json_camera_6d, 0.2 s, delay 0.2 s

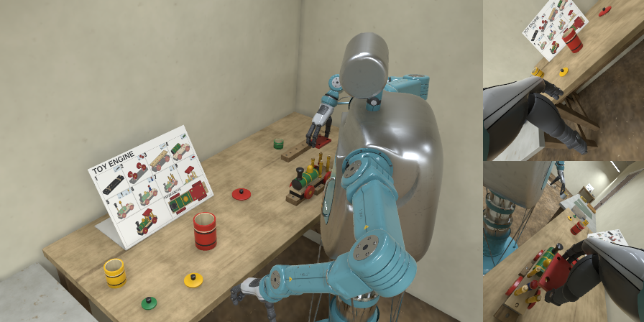R 305 -82 1809, 0 85 53, -70 38 -60, 75, tips 15 4 124, 21 93 125, 4 94 125. L 37 393 1229, 0 85 53, 76 34 -55, 96, tips 15 12 123, 21 -106 124, 4 -106 125. Base. Camera 1092, -1 -85 -53
{"right": {"position": [0.305, -0.082, 1.809], "rotation": [0.713, 0.367, -0.598, -0.701, 0.379, -0.604], "gripper": 0.075, "thumb": [0.015, 0.004, 0.124], "index": [0.021, 0.093, 0.125], "middle": [0.004, 0.094, 0.125]}, "left": {"position": [0.037, 0.393, 1.229], "rotation": [0.647, -0.407, 0.644, 0.762, 0.342, -0.549], "gripper": 0.096, "thumb": [0.015, 0.012, 0.123], "index": [0.021, -0.106, 0.124], "middle": [0.004, -0.106, 0.125]}, "base": [0.000, 0.000, 0.000]}

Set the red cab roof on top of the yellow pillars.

{"right": {"position": [0.316, -0.041, 1.833], "rotation": [0.740, 0.352, -0.573, -0.672, 0.393, -0.627], "gripper": 0.060, "thumb": [0.016, 0.025, 0.123], "index": [0.021, 0.080, 0.125], "middle": [0.004, 0.086, 0.125]}, "left": {"position": [0.037, 0.393, 1.229], "rotation": [0.648, -0.407, 0.644, 0.762, 0.342, -0.550], "gripper": 0.096, "thumb": [0.015, 0.012, 0.123], "index": [0.021, -0.106, 0.124], "middle": [0.004, -0.106, 0.125]}, "base": [0.000, 0.000, 0.000]}
